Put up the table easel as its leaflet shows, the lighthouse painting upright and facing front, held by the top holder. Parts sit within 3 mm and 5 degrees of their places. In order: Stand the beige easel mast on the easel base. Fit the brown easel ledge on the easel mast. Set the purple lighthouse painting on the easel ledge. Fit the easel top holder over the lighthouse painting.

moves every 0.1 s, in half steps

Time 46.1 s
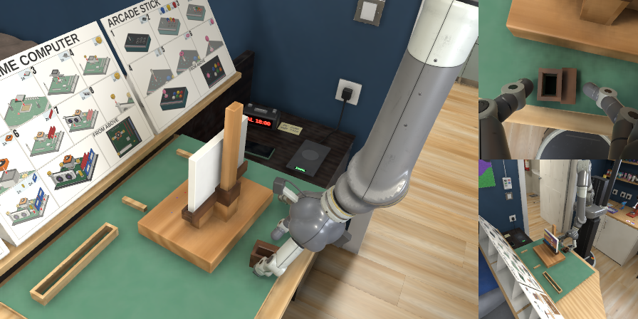C538 R529663392452586519538500593071t500452676i530625657m500546678r470625657e589509396

R494522505t500504500m500496500e482520513
R496512500t500512500m500488500
R498506501t500512500
Rt500512500m500488500
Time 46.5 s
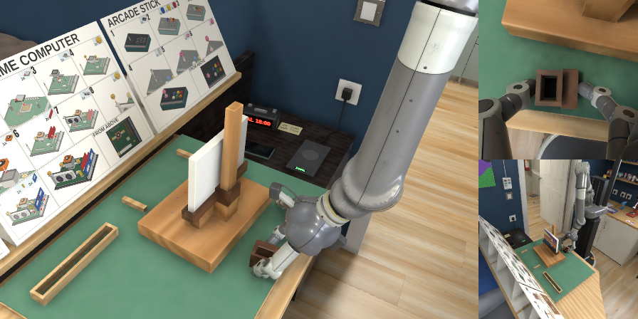C538 R528666393452586519538501593054t500460676i530625657m500537678r470625657e586512398

R501500502t500505499i500499501m500493499r500499501
Rt500514496i500494505m500478494r500495505
Rt500523492i500493506m500465487r500493506
Rt500525492i500492506m500462486r500493506
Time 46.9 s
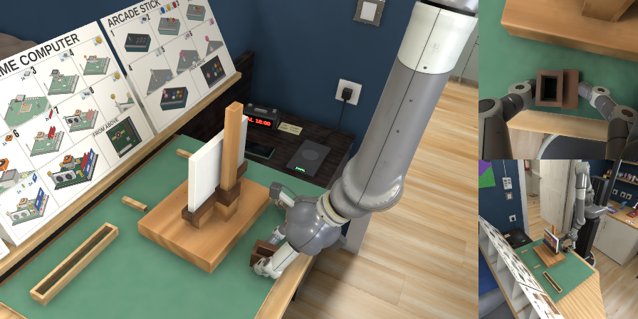C538 R528666393452586519538501593050t500463675i530619662m500536678r470620661e586512398

Rt500527492i500492506m500460485r500492506
Ri500492506r500492506
Ri500492505r500492506
Rt500526492i500492505r500492505
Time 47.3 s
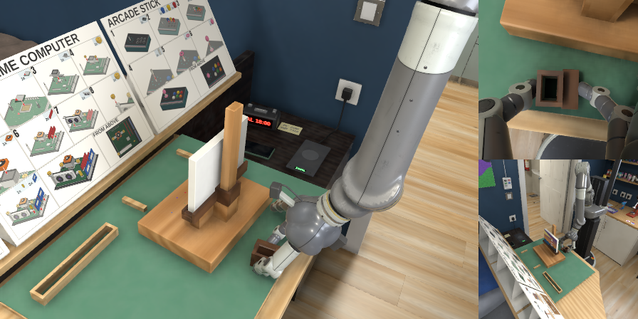C538 R529666393452586519538500593050t500463675i530609668m500536678r470614665e586512398

R500492500500498500500i500492505r500492505
R498482501498496501500i500492505r500492505
R502462505498492501500i500492505r500492505
R509442509500486500500i500493504r500492505
